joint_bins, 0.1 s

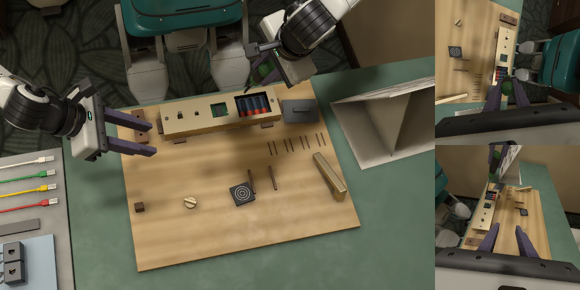R joints 90 62 -87 99 -52 67 -60, 465 -157 980, 0 71 -71, 100 0 0, 46. L joints 119 30 -108 94 -45 91 -13, 382 103 1025, -32 -12 -94, -89 -29 34, 29. Torso joints 322. Base. Camera 957 -140 1904, -43 12 -89, 21 98 3

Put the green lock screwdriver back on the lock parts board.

128 128 128 128 128 128 128 91 126 130 126 124 135 121 143 37 129 128 128 128
